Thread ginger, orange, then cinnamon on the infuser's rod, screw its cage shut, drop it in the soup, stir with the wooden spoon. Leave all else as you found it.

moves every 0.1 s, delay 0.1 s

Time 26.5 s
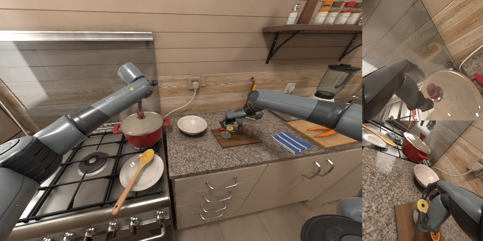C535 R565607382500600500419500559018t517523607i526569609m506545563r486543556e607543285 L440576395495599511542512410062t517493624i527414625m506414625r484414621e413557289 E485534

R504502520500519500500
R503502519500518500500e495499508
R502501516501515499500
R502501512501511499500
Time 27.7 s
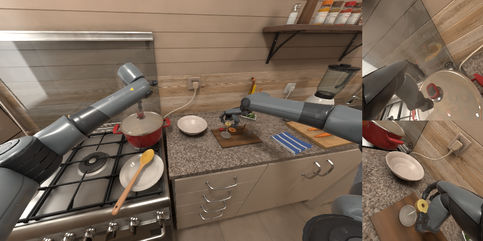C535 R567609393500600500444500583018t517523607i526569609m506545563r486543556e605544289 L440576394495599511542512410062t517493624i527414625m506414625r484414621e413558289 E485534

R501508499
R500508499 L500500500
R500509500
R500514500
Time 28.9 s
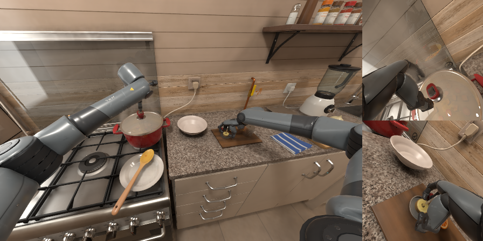C535 R568628393500600500444500583018t517522608i526570609m506545563r486543556e604551292 L440576395495599511542512410062t517493624i527414625m506414625r484414621e413558289 E485534

Ri500502499
Rt500497500i500502500
Rt500494500i500506500m500500502r500499502
Rm500499506r500499505
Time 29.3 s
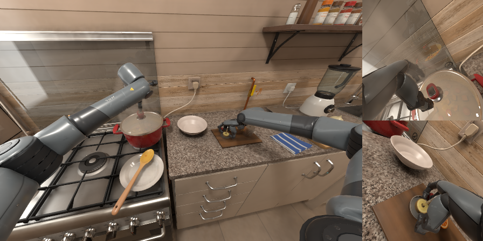C535 R568628392500600500444500583023t517519608i526573609m506545563r486543556e604550292 L440576395495599511542512410062t517493624i527414625m506414625r484414621e413558289 E485534

Rm500500506r500499505
Ri500501500m500500506r500499505
Rm500500505r500499505
Rm500499505r500499504
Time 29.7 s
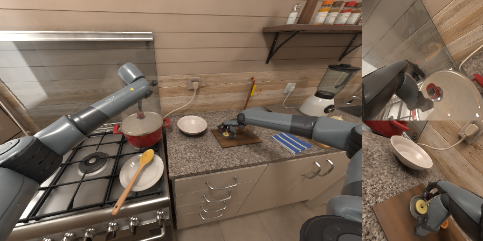C535 R568628392500600500444500583029t517515608i527577609m506544571r487541562e604550292 L440576395495599511542512410062t517493624i527414625m506414625r484414621e413558289 E485534

Rt501500500r500499503
hold
hold
R500488500
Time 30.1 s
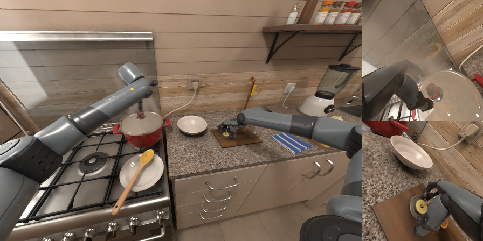C535 R568628392500600500444500583029t518515608i527577609m506544575r487540566e604550292 L440576395495599511542512410062t517493624i527414625m506414625r484414621e413558289 E485534

R500474500t500501500
R500460501
R503454502499502500500t500499500i500501500
R516463513499507500500
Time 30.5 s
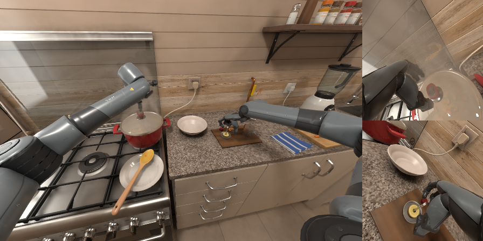C535 R568615393500600501444499583028t518516608i527577609m506544575r487540566e605547290 L440576395495599511542512410062t517493624i527414625m506414625r484414621e413558289 E485534

R530480524500512500500e493496509
R536499529500514500500e490503515
R535510529500513500500
R524520520
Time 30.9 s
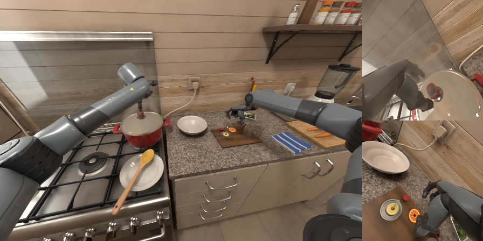C535 R581608403499600500459500591029t518515608i527578609m506544575r487540566e602546293 L441576395495599511542512410062t517493624i527414625m506414625r484414621e413558289 E485534

R513522511501503499500
R506515504501501499500
R502506501
R500501499
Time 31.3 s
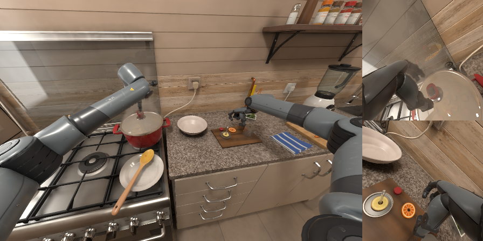C535 R587616407500600500464500593029t518515608i527578609m506544575r487540566e599551298 L440577395495599511542512410062t517493624i527414625m506414625r484414621e413558289 E485534

hold
hold
hold
R497509499
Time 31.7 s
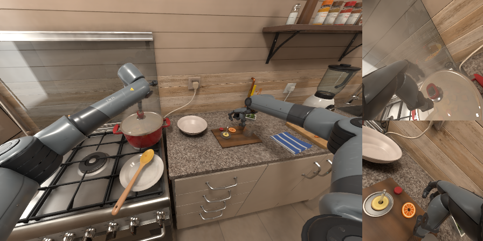C535 R587616407500600500464500593029t518515608i527578609m506544575r487540566e599551297 L440576395495599511542512410062t517493624i527414625m506414625r484414621e413558289 E485534

R495518498
R494524498
R494525498
R496521499
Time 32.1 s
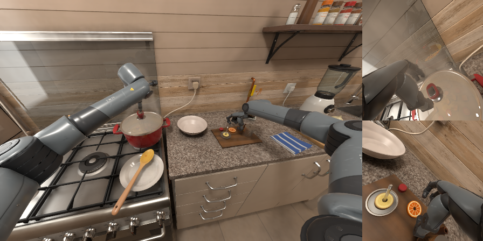C535 R584624406500600500464500593029t518515608i527578609m506544575r487540566e599553298 L440576395495599511542512410062t517493624i527414625m506414625r484414621e413558289 E485534

R499516500
R500512499
R500508499
R500505500
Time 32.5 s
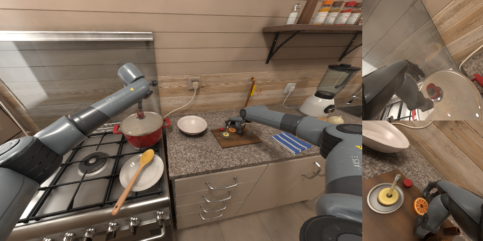C535 R584630406500600500464500593029t518515608i527578609m506544575r487540566e598557299 L440576395495599511542512410062t517493624i527414625m506414625r484414621e413558289 E485534

hold
Rt499500500
Rt500503500i500497501
Rt500505500i500495501
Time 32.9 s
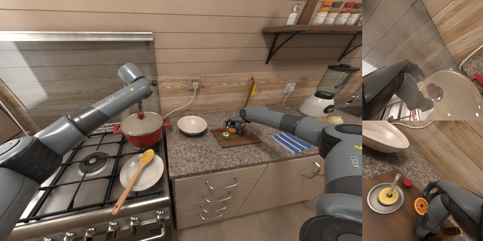C534 R584631407500600500464500593029t517515608i527578609m506544575r487540566e598557300 L441576395495599511542512410062t517493624i527414625m506414625r484414621e413558289 E485534

hold
Rt499500500i500499500
R501504498t500502499i500498499
Rt501504499i500496498m500500497r500500497
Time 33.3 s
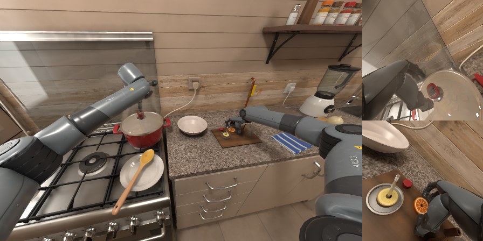C535 R584631407500600501464499593026t517517608i527576609m506544575r487540566e598557299 L441576395495599511542512410062t517493624i527414625m506414625r484414621e413558289 E485534

Rt501505500i500494499
Rm500500497r500500497
Rt500506500i499494500m500500497r500500497
Rm500500497r500500497
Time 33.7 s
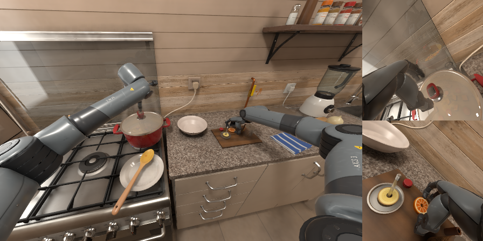C534 R584631407500600501464499593024t517519607i526574608m506544571r487540563e598557299 L441576395495599511542512410062t517493624i527414625m506414625r484414621e413558289 E485534

Ri500494499m500500497r500500497
R501503499
R501499499t501506499m500500497r500501497
R501493499
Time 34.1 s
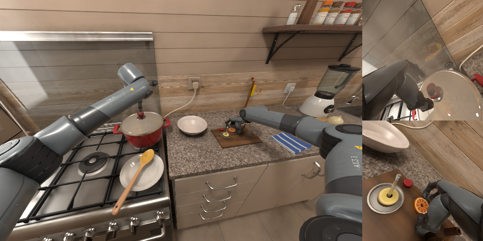C535 R584631406500600501464499593023t517519607i526574609m506544568r487540559e598557299 L441576395495599511542512410062t517493624i527414625m506414625r484414621e413558289 E485534

R500484500t501505499m500500497
R500476500t501503499i500497499m500501498r500501499e502489498
R500466500t501502500m500501500r500501500e502485497
R499459498r500500502e504484495
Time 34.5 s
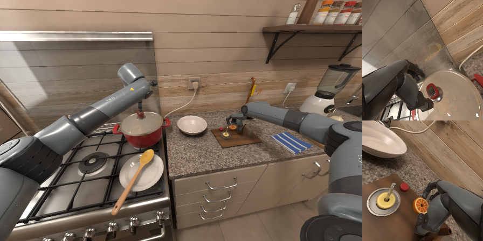C535 R584623406500600500464500593023t517519607i526574609m506544565r487542557e599554298 L440576395495599511542512410062t517493624i527414625m506414625r484414621e413558289 E485534

R492461493499497500500m500500502e505484491
R484469486499493500500
R475483479500490500500t501503499r500500501
R470496474500488500500t501504499
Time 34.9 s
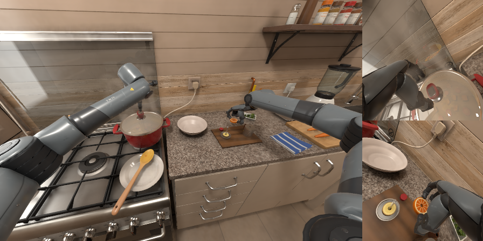C535 R579608402500600500457500590024t517519608i526574609m506544566r487541559e601547294 L440577395495599511542512410062t517493624i527414625m506414625r484414621e413558289 E485534

R474502477499490500500t501505499i500496499m500500499r500501499
R481502484499492501500i500495499m500500498r500501498
R490502491t501506499i500494499r500501498
R496501497t501504499i500496499
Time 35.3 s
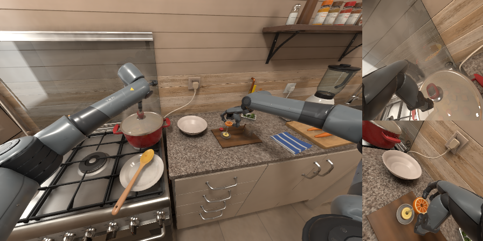C535 R569608394500600500445500584024t517519608i526574609m506545565r487542558e605545289 L441576395495599511542512410062t517493624i527414625m506414625r484414621e413558289 E485534

R500500500500500500500t501503499i500498499
R500500500m500500502r500499501
Rr500499502
hold
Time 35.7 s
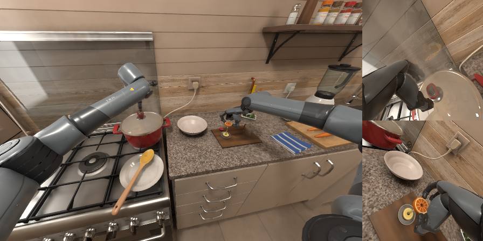C535 R568608393500600500445500584024t518519607i526574609m506544566r487542558e605545289 L441576395495599511542512410062t517493624i527414625m506414625r484414621e413558289 E485534

Ri500496499
R500503498t500504499i500495499m500500499r500500499
R499507497t500505499i499494499m500500498r500501498
R499509498
